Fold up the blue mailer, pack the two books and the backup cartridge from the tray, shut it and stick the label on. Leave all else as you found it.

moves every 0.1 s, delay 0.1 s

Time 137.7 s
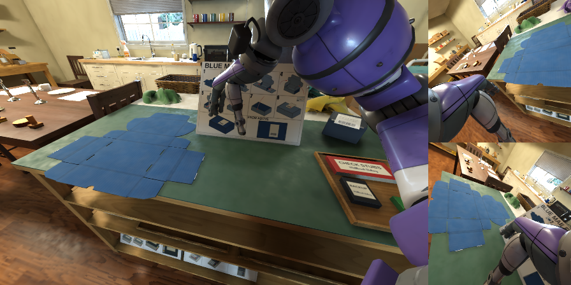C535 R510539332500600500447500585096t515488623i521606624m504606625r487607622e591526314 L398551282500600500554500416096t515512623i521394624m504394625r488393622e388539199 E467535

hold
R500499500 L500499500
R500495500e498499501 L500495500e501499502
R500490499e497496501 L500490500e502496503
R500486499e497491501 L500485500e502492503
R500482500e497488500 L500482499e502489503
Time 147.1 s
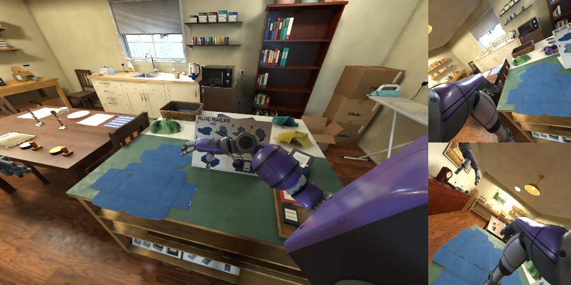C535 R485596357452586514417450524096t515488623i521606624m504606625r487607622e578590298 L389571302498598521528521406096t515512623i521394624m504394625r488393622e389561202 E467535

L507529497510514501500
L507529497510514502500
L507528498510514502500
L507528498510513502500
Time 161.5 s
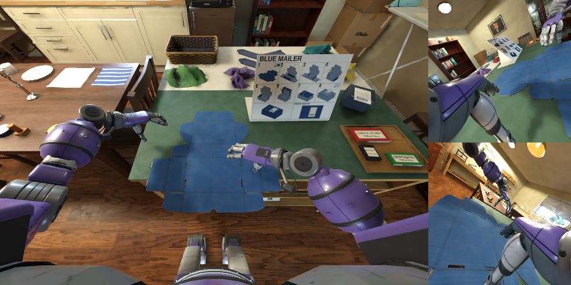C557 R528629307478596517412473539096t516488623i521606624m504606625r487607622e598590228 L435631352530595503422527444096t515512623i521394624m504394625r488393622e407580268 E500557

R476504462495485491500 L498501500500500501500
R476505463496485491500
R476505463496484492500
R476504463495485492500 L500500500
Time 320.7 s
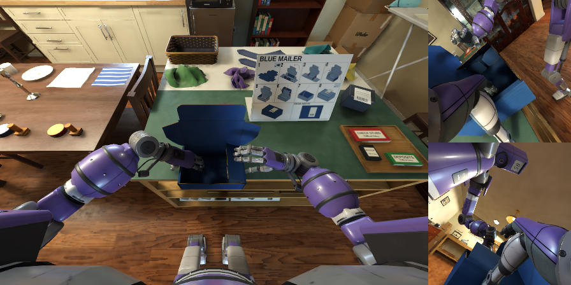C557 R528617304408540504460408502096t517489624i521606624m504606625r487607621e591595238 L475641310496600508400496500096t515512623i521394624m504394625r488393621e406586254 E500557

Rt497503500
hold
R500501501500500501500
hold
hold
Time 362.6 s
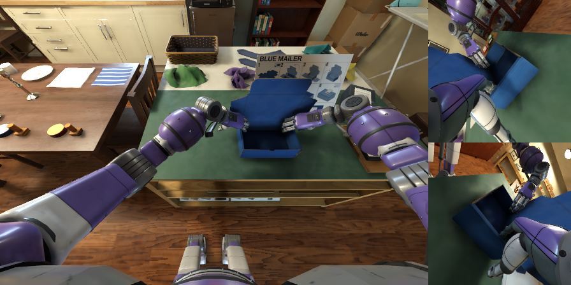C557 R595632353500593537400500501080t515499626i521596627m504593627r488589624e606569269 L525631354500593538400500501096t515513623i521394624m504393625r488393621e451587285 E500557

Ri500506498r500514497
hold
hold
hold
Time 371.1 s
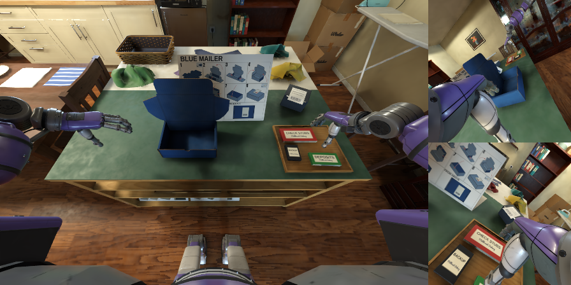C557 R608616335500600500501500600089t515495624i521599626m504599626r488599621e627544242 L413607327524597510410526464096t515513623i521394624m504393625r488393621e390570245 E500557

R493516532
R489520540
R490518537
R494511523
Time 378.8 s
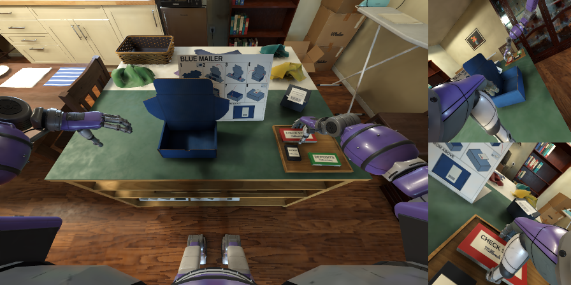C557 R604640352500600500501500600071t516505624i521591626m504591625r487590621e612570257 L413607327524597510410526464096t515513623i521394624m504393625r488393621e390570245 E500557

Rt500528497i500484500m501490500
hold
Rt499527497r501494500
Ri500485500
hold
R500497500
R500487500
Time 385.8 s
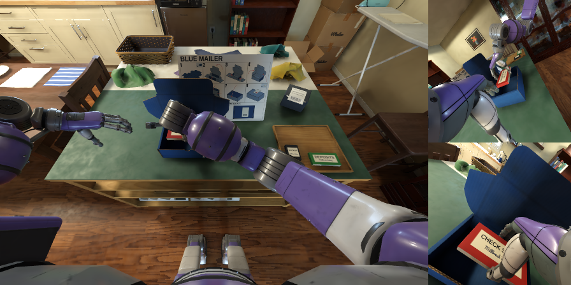C557 R475618342500600500501500600069t516506625i521590626m504590625r488590621e543585285 L413607327524597510410526464096t515513623i521394624m504393625r488393621e390570245 E500557

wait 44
R500514502
R500529503
R500536502
R500533501e501505495
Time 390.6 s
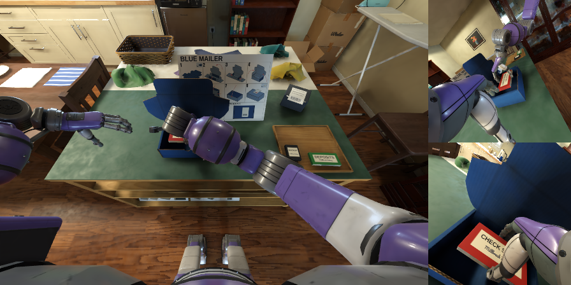C557 R475628343500600500501500600069t516506625i521590626m504590625r488590621e542587283 L413607327524597509410526464096t515513623i521394624m504393625r488393621e390570245 E500557

R499529499e502501500
R500526499e503498502
R500519500e501499501
R501513501
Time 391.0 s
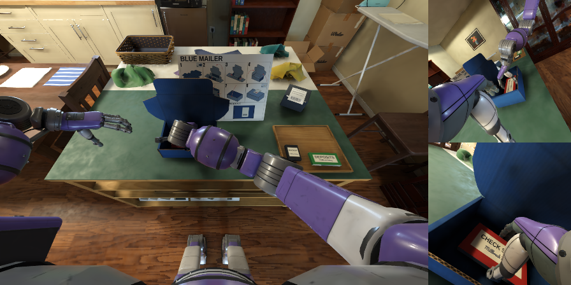C557 R475639343500600500501500600069t516506625i521590626m504590625r488590621e543587283 L413607327524597510410526464096t515513623i521394624m504393625r488393621e390570245 E500557

R500507500
hold
hold
Rt499528497
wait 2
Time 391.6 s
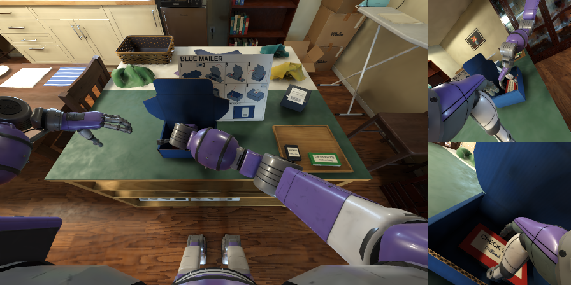C557 R475641343500600500501500600071t516505624i521590626m504590625r488590621e542587283 L413607327524597510410526464096t515513623i521394624m504393625r488393621e390570245 E500557

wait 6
R500500500
hold
hold
hold
hold
Rt499516499i500492500m500495499r500497500
Rt500501500i500499500m500499500r500499500
Rt500499500i500501500m500501500r500501500
Rt500499500i500502500m500502500r500502500
Rt500499500i500502500m500503500r500503500
Rt500498500i500503500m500503500r500503500
Rt500491500i500508500m500507500r500507500
Rt500492500i500506500
Rt500495500i500503500
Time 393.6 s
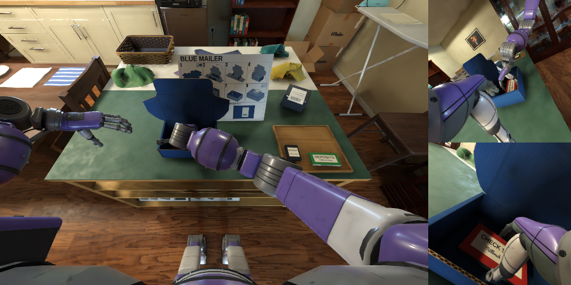C557 R475641343500600500501500600085t516497624i521598626m504596625r487596621e542587283 L413607327524597510410526464096t515513623i521394624m504393625r488393621e390570245 E500557

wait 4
Rm500499500
hold
hold
R500492500
R500475500
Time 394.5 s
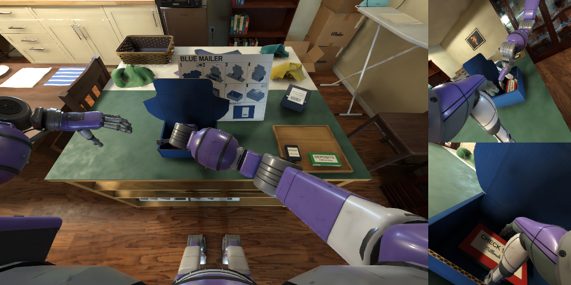C557 R475640343500600500501500600089t516495624i521599626m504598625r487599621e543587283 L413607327524597510410526464096t515513623i521394624m504393625r488393621e390570245 E500557

R501460501
R501454500
R500464500
R499481500e501493508
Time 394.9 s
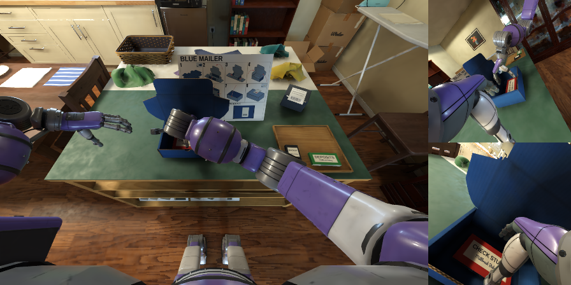C557 R475623343500600501501499600089t516495624i521599626m504598625r487599621e544584286 L413607327524597510410526464096t515513623i521394624m504393625r488393621e390570245 E500557

Re501496504
hold
hold
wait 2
R499500500
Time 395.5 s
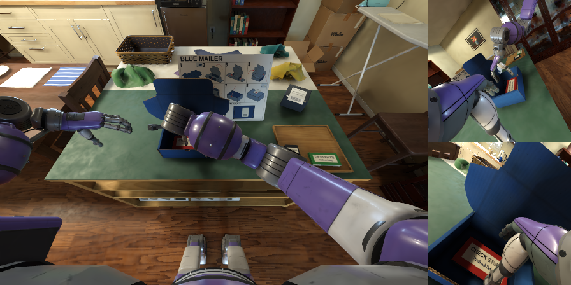C557 R475621343500600500501500600089t516495624i521599626m504598625r487599621e544583287 L413607327524597510410526464096t515513623i521394624m504393625r488393621e390570245 E500557

hold
hold
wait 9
R513489495t499505500i500496500m500495500r500494500
R527479491
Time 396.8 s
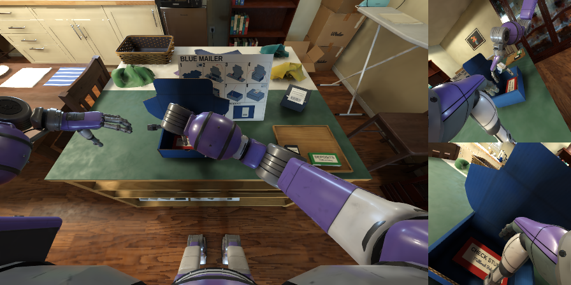C557 R475621343500600500501500600088t516495624i521598626m504598625r487599621e546584287 L413607327524597510410526464096t515513623i521394624m504393625r488393621e390570245 E500557

R540483493t500505500i500496500m500495500
R549493497t500504500i500496500m500496500r500496500
R553499499t500504500e548501492
R553499499t500501500i500501500m500499500r500498500
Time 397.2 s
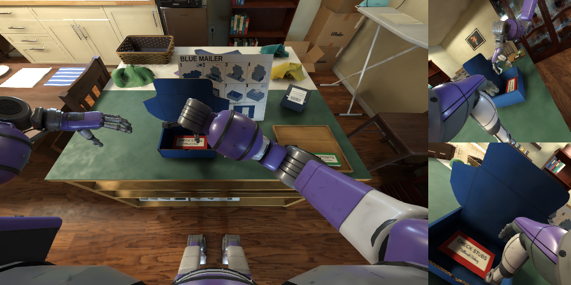C557 R493615340500600501501499600076t515501625i521593626m504592625r488592621e563585285 L413607327524597510410526464096t515513623i521394624m504393625r488393621e390570245 E500557

R553499498t500506500i500498500m500498500
R554500497t500501500i500499500m500499500
R553500495t500503500i500499500
R553501493t500498500i500499500e547489479
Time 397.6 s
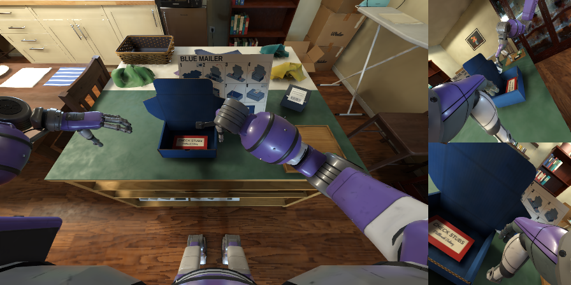C557 R516615339500600500501500600071t515505625i521591626m504590625r488591621e583584277 L413607327524597510410526464096t515513623i521394624m504393625r488393621e390570245 E500557

R552501492e546485478
R552500492e543483475
R553501491499501500500e542480472
R552501491e539477471
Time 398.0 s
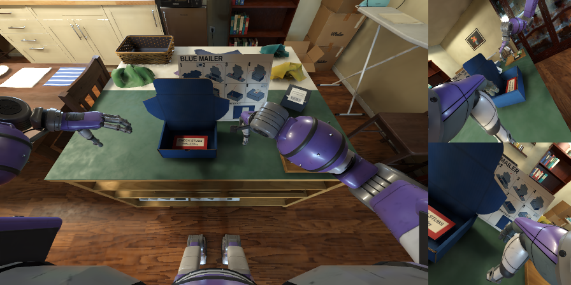C557 R538615335500600500501500600072t515504625i521590626m504590625r488591621e602576266 L413607327524597510410526464096t515513623i521394624m504393625r488393621e390570245 E500557

R554501492500501500500e538473470
R552501492e535469471
R552501491500501500500
R552500492
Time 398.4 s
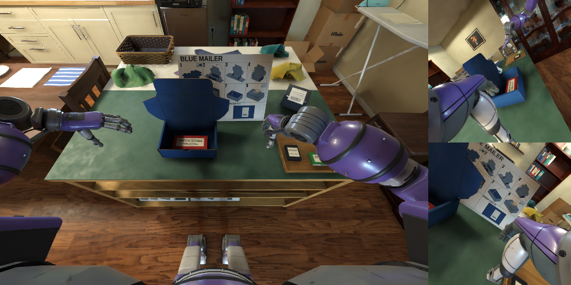C557 R561616331500600500502500600072t515504625i521590626m504590625r488591621e617563253 L413607327524597510410526464096t515513623i521394624m504393625r488393621e390570245 E500557

R552501492
R553501492500501500500
R553501491
R552501491
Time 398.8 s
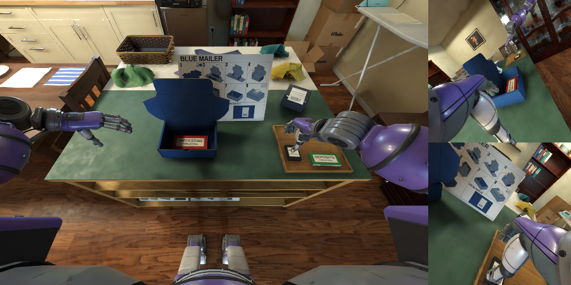C557 R583616328500600500503500600072t515504625i521590626m504590625r488591621e626546242 L413607327524597510410526464096t515513623i521394624m504393625r488393621e390570245 E500557

R552500492500501500500
R553501492
R552501492
R551503492500501500500
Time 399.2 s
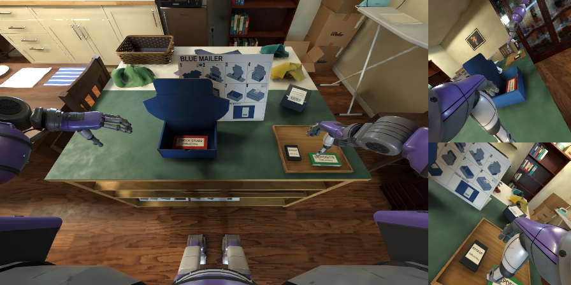C557 R605616324500600500504500600072t515504625i521590626m504590625r488591621e629530238 L413607327524597510410526464096t515513623i521394624m504393625r488393621e390570245 E500557

R544513492
R534521494
R520518497
R506507500500501499500
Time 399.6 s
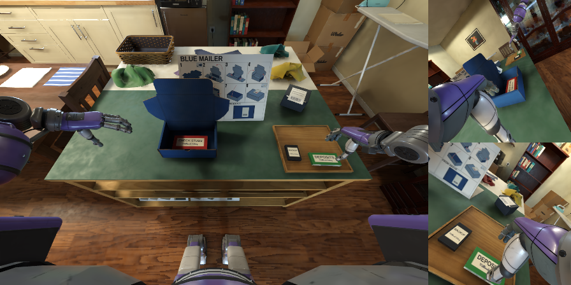C557 R622622320499600500504500600072t515504625i521590626m504590625r488591621e629530237 L413607327524597510410526464096t515513623i521394624m504393625r488393621e390570245 E500557

R500501500
hold
hold
hold
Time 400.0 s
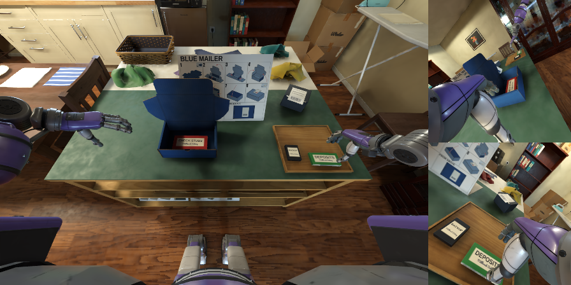C557 R623623320500600500505500600072t515504625i521590626m504590625r488591621e629530237 L413607327524597510410526464096t515513623i521394624m504393625r488393621e390570245 E500557

hold
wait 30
R500515500
R500530500
R500532500
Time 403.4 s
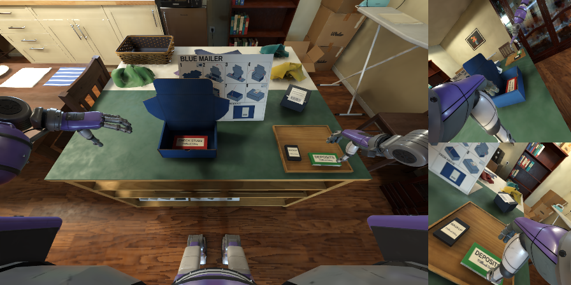C557 R623627320500600500505500600072t515504625i521590626m504590625r488591621e629535238 L413607327524597510410526464096t515513623i521394624m504393625r488393621e390570245 E500557

R501526501
R500522500
R500519500
R501511500
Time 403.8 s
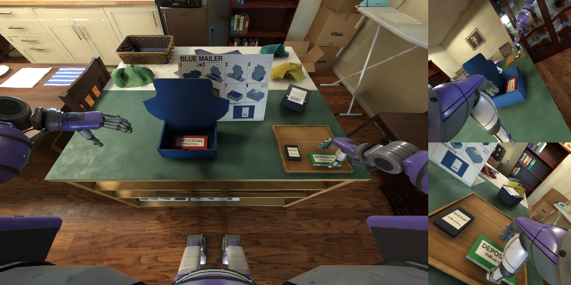C557 R623638321500600500505500600072t515504625i521590626m504590625r488591621e627544238 L413607327524597510410526464096t515513623i521394624m504393625r488393621e390570245 E500557

R500504500
R500501500
hold
hold
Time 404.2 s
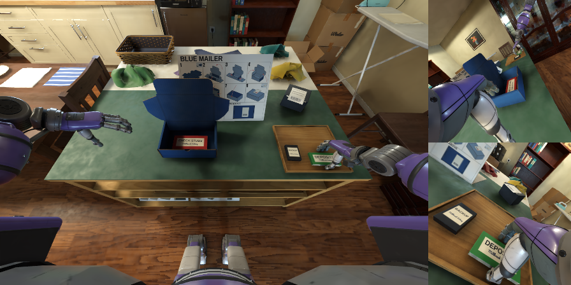C557 R623640321500600500505500600072t515504625i521590626m504590625r488591621e627545239 L413607327524597510410526464096t515513623i521394624m504393625r488393621e390570245 E500557

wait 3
R500500498m500499501r500498500
R500500497t500506500i500495500m500493500r500493500
Rt500511500i500489500m500488500r500488500
Rt500511500m500488500r500488500
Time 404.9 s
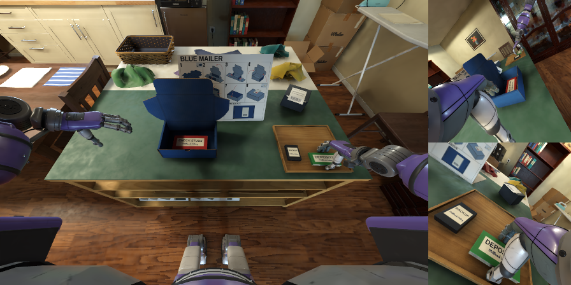C557 R623640320500600500505500600057t515510625i521583626m504582625r488582621e627545238 L413607327524597510410526464096t515513623i521394624m504393625r488393621e390570245 E500557

Rt500510500i500490500m500495500r500495500
R500500499t500498500i500499500m500501500r500501500
Rt500509499i500496499m500498499r500499500
Rt501519498i500491499m500494499r500498500
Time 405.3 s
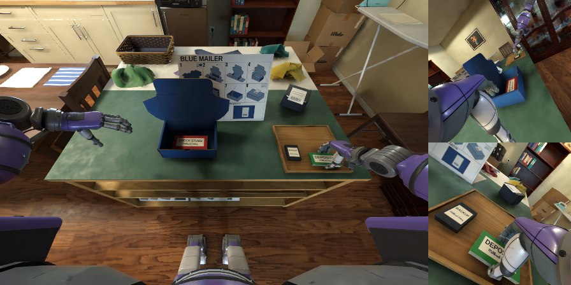C557 R623640320500600500505500600056t515510625i521581626m504581625r487581622e627544238 L413607327524597510410526464096t515513623i521394624m504393625r488393621e390570245 E500557

Rt501527495i500486498m500491498r500496500
hold
Rt501527495i500484497m501490498r500496499
hold
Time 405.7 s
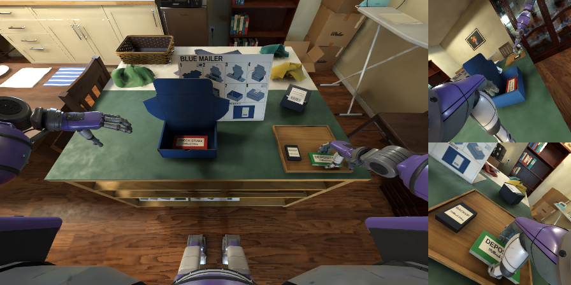C557 R623640320500600500505500600053t516513624i521580625m504580625r487580622e627544238 L413607327524597510410526464096t515513623i521394624m504393625r488393621e390570245 E500557

hold
Rt500527495
hold
R500499500
R500490500
R500479500
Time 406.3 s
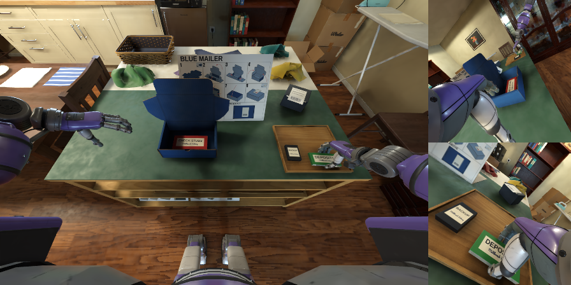C557 R623639319500600500505500600052t516512625i521579625m504579625r487579621e627543238 L413607327524597509410526464096t515513623i521394624m504393625r488393621e390570245 E500557

R499464501
R498455500
R486455502
R471463504499499500500
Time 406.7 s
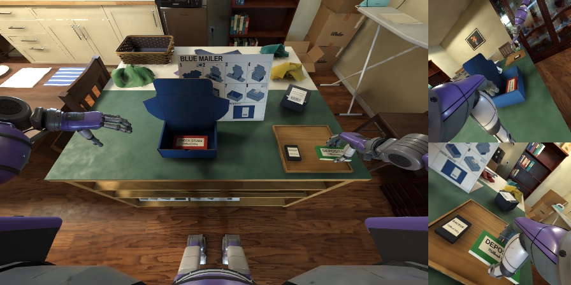C557 R621622320500600500505500600052t516512625i521579625m504579625r487579621e629528237 L413607327524597510410526464096t515513623i521394624m504393625r488393621e390570245 E500557

R457478507
R450491509500499501500
R445498509
R447499509
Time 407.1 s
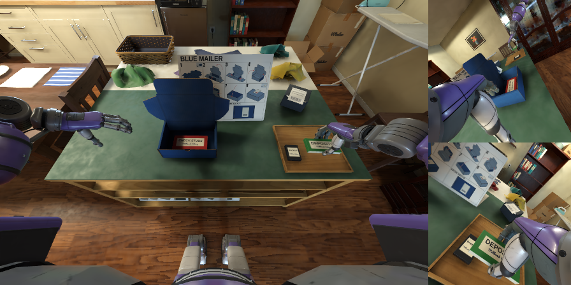C557 R598616324500600500504500600052t516512625i521579625m504579625r487579621e628534238 L413607327524597509410526464096t515513623i521394624m504393625r488393621e390570245 E500557

R446500509500499500500e492542514
R446500510e488544518
R444499510e484546522
R445499509500499500500
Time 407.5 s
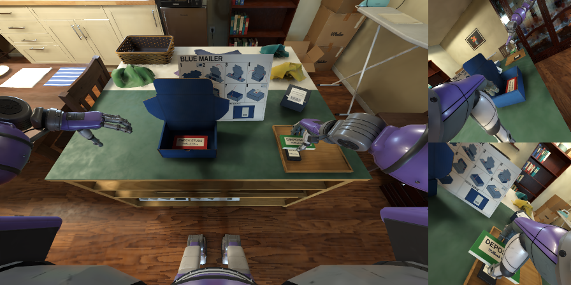C557 R577616328500600500503500600052t516512625i521579625m504579625r487579621e624553246 L413607327524597509410526464096t515513623i521394624m504393625r488393621e390570245 E500557

R446500509
R445499509500499500500
R445500509
R446499510500499500500
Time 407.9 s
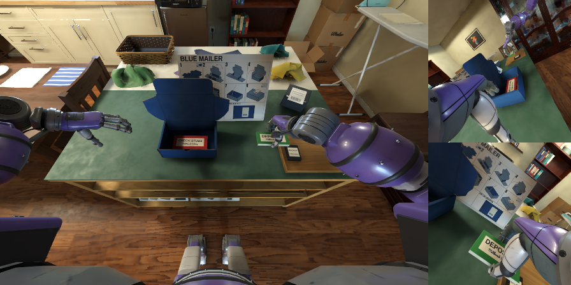C557 R554615332500600500502500600052t516512625i521579625m504579625r487579621e611571258 L413606327524597510410526464096t515513623i521394624m504393625r488393621e390570245 E500557

R446499510e461526532
R445499509500499500500e459521531
R445499509e456519529
R445500509500499500500e454516527
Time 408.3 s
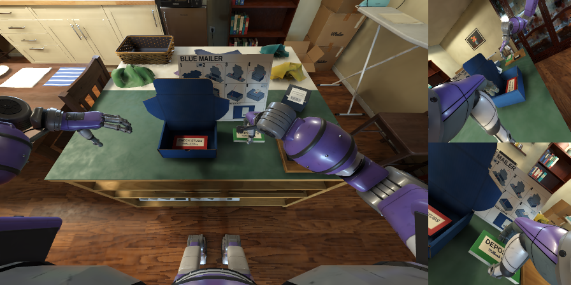C557 R531615337500600500501500600052t516512625i521579625m504579625r487579621e594581271 L413607327524597510410526464096t515513623i521394624m504393625r488393621e390570245 E500557

R446501508e454512525
R446500508
R445501506
R445503504
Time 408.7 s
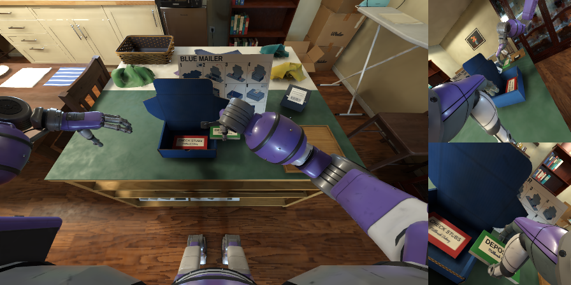C557 R508615340500600500501500600052t516512625i521579625m504579625r487579621e573585281 L413607327524597509410526464096t515513623i521394624m504393625r488393621e390570245 E500557

R445504502
R445505502t499527495i499485498r501496500e452498512
R446505502
R446504502
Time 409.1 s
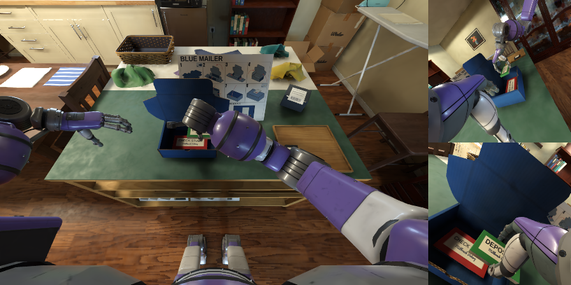C557 R485618341501600500501500600052t515512625i521579625m504580625r488580621e552585286 L413607327524597509410526464096t515513623i521394624m504393625r488393621e390570245 E500557

R463502501
R485501500
hold
hold
